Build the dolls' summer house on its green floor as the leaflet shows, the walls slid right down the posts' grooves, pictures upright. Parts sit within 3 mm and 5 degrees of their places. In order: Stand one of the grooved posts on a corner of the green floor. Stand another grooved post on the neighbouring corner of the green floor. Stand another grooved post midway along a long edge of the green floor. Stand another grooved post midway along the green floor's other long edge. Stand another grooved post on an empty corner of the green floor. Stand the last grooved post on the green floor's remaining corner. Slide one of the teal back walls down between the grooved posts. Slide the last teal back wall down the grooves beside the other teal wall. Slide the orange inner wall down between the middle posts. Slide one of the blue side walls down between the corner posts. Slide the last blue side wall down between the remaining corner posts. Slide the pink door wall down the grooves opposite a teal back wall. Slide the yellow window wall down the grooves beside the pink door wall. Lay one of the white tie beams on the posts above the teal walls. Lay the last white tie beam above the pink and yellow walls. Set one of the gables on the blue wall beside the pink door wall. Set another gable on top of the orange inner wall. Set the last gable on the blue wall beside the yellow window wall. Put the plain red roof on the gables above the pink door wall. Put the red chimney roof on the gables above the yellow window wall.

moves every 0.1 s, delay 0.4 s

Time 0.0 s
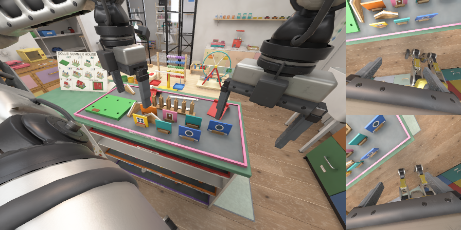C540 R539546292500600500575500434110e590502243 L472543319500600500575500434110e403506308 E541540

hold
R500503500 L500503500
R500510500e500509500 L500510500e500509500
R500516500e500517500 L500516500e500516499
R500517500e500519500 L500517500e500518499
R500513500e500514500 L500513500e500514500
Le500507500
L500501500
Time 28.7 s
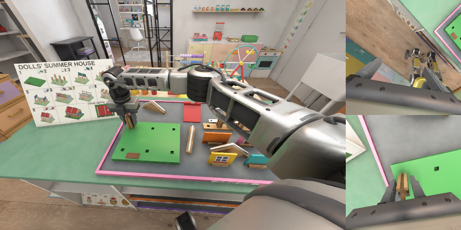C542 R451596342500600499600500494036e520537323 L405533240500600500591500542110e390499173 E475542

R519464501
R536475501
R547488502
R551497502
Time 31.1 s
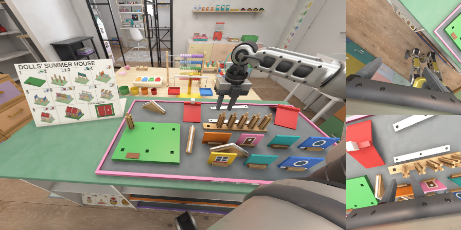C542 R556579346500600500600500495036e609531298 L405533240500600500591500542110e390499173 E475542

R500528500
R500525500
R500519500
R500512500
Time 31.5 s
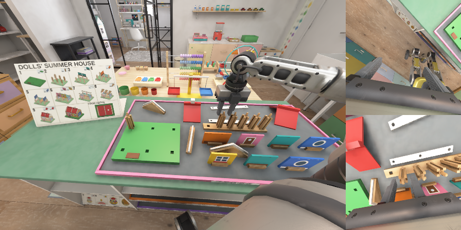C542 R556589346500600499600500495036e609532298 L405533240500600500591500542110e390499173 E475542

R500506499
hold
hold
hold
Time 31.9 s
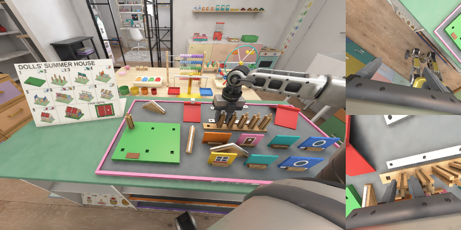C542 R557597346500600500600500495036e609533298 L405533240500600500591500542110e390499173 E475542

R500500501500500500464
hold
R499500500
hold
R500495500
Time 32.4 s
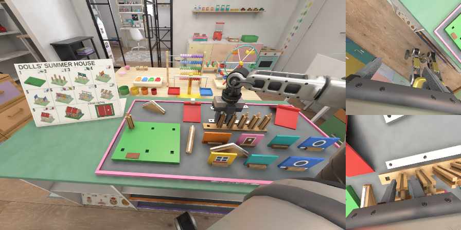C542 R557598346500600500600500495036e609533298 L405533240500600500591500542110e390499173 E475542

R500488500
R500480500
R500473500
R500473500
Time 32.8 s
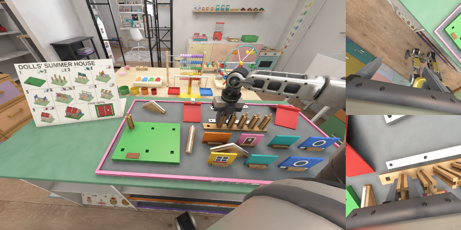C542 R556598346500600500600500495021e609533298 L405533240500600500591500542110e390499173 E475542

R500477500
R500484500
hold
R500499500
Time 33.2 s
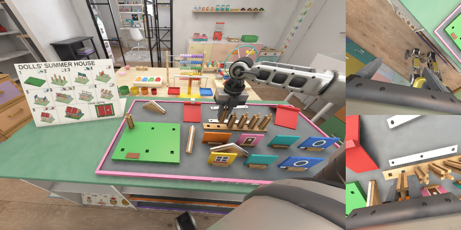C542 R556588346500600500600500495021e609532298 L405533240500600500591500542110e390499173 E475542

hold
hold
R491498497e498497504
R480496494e494496508 Le500499500
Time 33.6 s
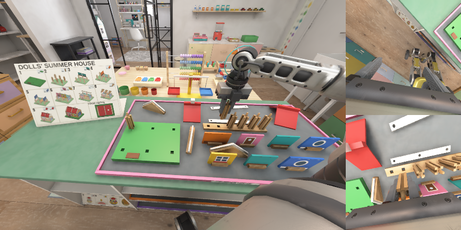C542 R556583346500600500600500495021e609532298 L405533240500600500591500542110e390499173 E475542

R470494491
R462492488
R457490486
R454489486
R454490485e471494524
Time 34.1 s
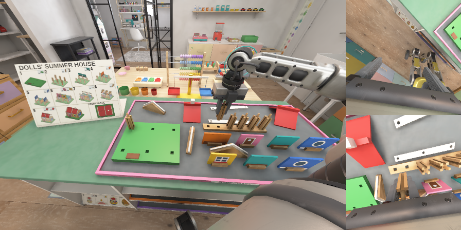C542 R550582345500600500600500495021e608531300 L405534240500600500591500542110e390499173 E475542

R454491485
R453494485
R452499485
R453505485500501501500
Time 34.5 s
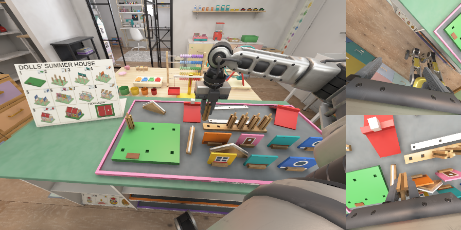C542 R531577338500600500600500495021e599530310 L405534240500600500591500542110e390499173 E475542

R453507486
R453508486
R453509485
R454509485e455501509
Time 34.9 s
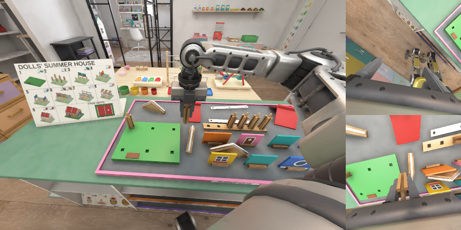C542 R510575332501600500600499495021e583528320 L405533240500600500591500542110e390499173 E475542

R454508485e455498505
R453508485e452501502
R453508486
R453508486
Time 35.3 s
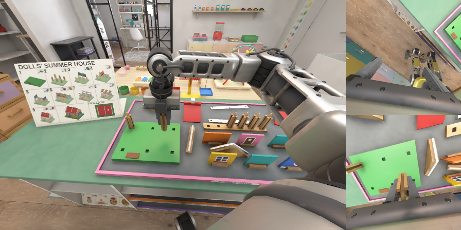C542 R487580324500600500600500494021e558530328 L405534240500600500591500542110e390500173 E475542

R455509485
R459509487
R466510490
R477512493
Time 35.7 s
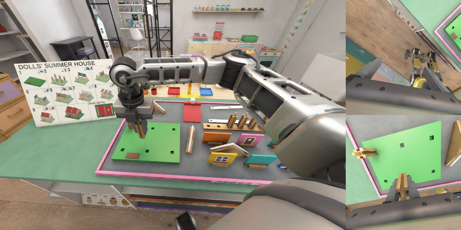C542 R465583318500600500600500494021e537531328 L405534240500600500591500542110e390499173 E475542

R488512496
R495508499
hold
hold
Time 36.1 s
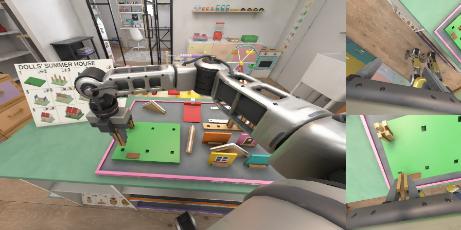C542 R451588313500600500600500494021e522533323 L405534240500600500591500542110e390499173 E475542

hold
R501504500
R501508500
R500509500
R500508500
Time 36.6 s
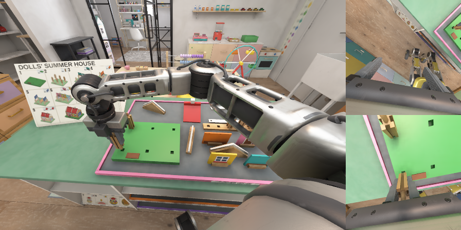C542 R449590313500600500600500494021e521534323 L405534240500600500591500542110e390499173 E475542

R500507500
R500505500
R500504500
R500504500
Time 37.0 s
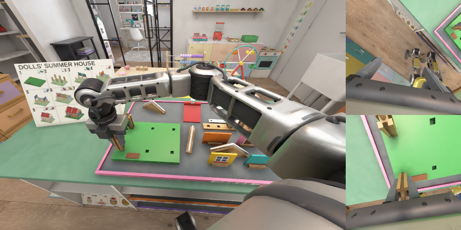C542 R449593313500600500600500494021e521535323 L405534240500600500591500542110e390499173 E475542

R500503500
hold
hold
R500501500500500500515
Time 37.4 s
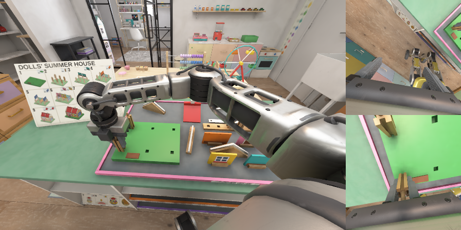C542 R449596313500600500600500494021e521537323 L405534240500600500591500542110e390499173 E475542

hold
hold
hold
R500494500
R500484500
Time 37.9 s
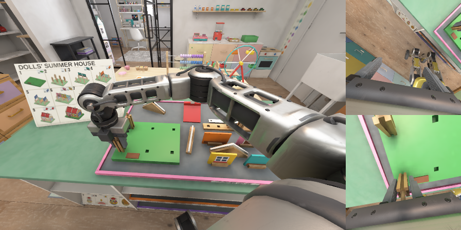C542 R449596313500600500600500494036e521537323 L405534240500600500591500542110e390499173 E475542

R500473500
R501463500
R510461503
R525467507
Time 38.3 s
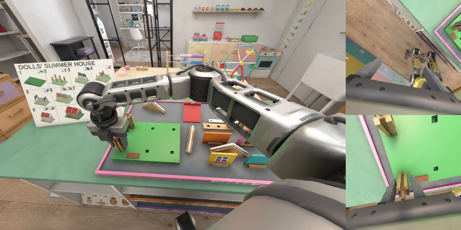C542 R449593313500600500600500494036e521536323 L405534240500600500591500542110e390499173 E475542

R537479510
R545492512
R548499514
R550502514
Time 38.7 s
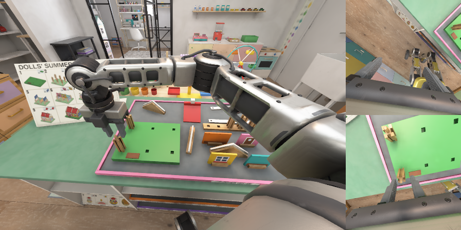C542 R455577314499600500600501494036e526528325 L405534240500600500591500542110e390499173 E475542

R550502514
R550501513
R549501513
R549501514
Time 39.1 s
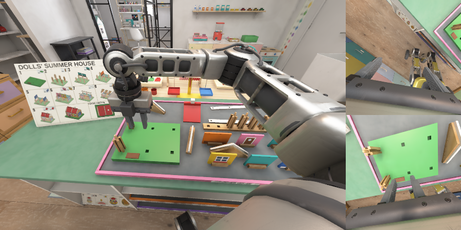C542 R473575319499600500600501494036e542527328 L405534240500600500591500542110e390499173 E475542

R549501514
R549501513e547498482
R549501513
R549501514
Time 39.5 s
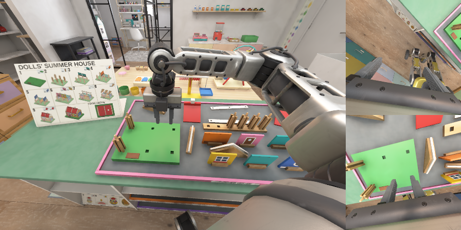C542 R498576326499600500600501494036e570529326 L405534240500600500591500542110e390499173 E475542

R550502514
R549501514
R549500514
R549501514
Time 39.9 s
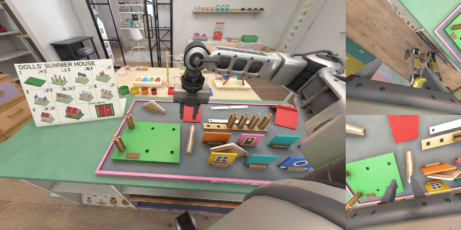C542 R517576331499600500600501494036e585529319 L405534240500600500591500542110e390499173 E475542

R549501514
R549501514
R546501513
R541503511
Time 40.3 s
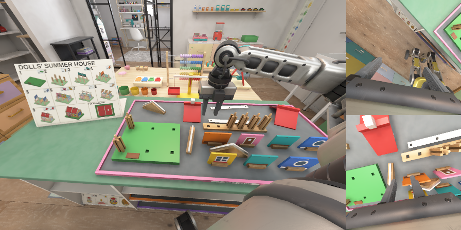C542 R542577338499600500600501494036e605530303 L405534240500600500591500542110e390499173 E475542

R533504509
R523505507
R513508504
R505514501
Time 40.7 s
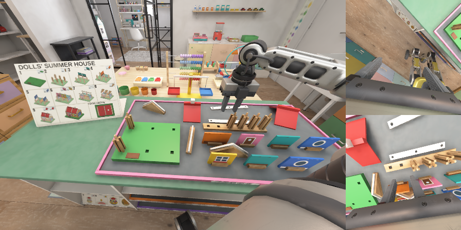C542 R562578344499600500600501494036e613530293 L405534240500600500591500542110e390499173 E475542

R500520500
R500526500
R500529500
R500527500
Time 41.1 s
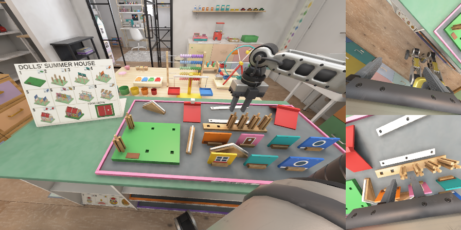C542 R569582346500600500600500494036e614531290 L405534240500600500591500542110e390499173 E475542

R500522500
R499515500
R499508500
R500503500
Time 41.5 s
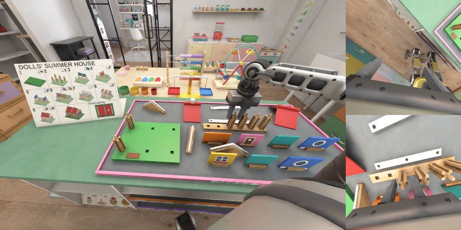C542 R569592346500600500600500494036e614531290 L405534240500600500591500542110e390499173 E475542

hold
hold
hold
R500500500500500500464
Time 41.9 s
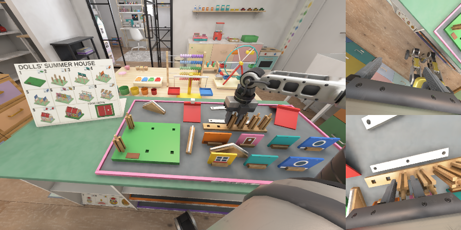C542 R569598346500600500600500494036e614532291 L405534240500600500591500542110e390499173 E475542

hold
hold
hold
R500496500
R500488500
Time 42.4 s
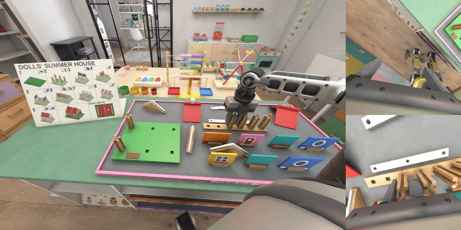C542 R569598346500600500600500494022e614532290 L405534240500600500591500542110e390499173 E475542

R500480500
R500474500
R500473500
R500476500
R500484500
